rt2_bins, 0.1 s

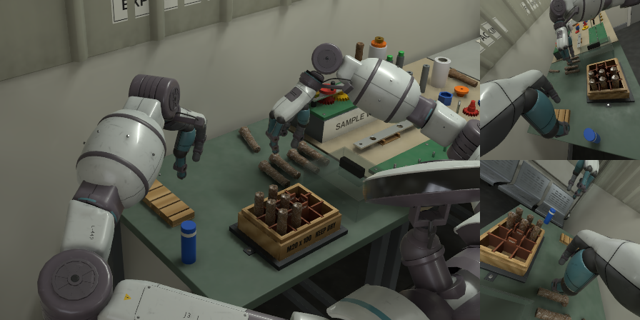R 805 -252 150, 3 4 -100, 13 99 4, 24, tips 21 27 153, 22 88 155, 9 54 92. L 757 96 254, 0 1 -100, -49 87 0, 34, tips 21 -20 153, 21 -95 155, 9 -54 93. Base. Camera -321 857 1126, 64 -54 -55, -63 -78 3

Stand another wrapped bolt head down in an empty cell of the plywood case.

0 130 125 112 127 127 132 204 128 128 128 128 128 128 128 128 128 128 128 128 128 128 128 182 128 128 128 128 128 128 128 128 128 128 128 128
